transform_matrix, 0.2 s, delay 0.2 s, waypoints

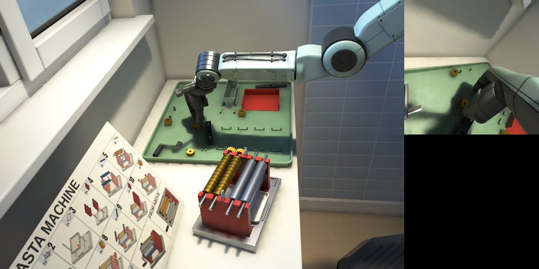R 683 412 50, 0 0 -100, 98 -22 0, 15, tips 20 32 149, 20 81 150, 8 52 89, -13 48 80. Base. Camera -211 913 720, 70 -40 -59, -56 -82 -11
matrix: 0.216 0.976 -0.003 0.683 0.976 -0.216 0.001 0.412 0.000 -0.003 -1.000 0.050; gripper: 0.015; thumb: 0.020 0.032 0.149; index: 0.020 0.081 0.150; middle: 0.008 0.052 0.089; ring: -0.013 0.048 0.080
base: 0.000 0.000 0.000

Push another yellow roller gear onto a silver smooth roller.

matrix: 0.216 0.976 -0.009 0.682 0.976 -0.216 0.004 0.412 0.002 -0.009 -1.000 0.023; gripper: 0.008; thumb: 0.020 0.036 0.149; index: 0.021 0.073 0.150; middle: 0.008 0.051 0.088
base: -0.001 0.000 0.000
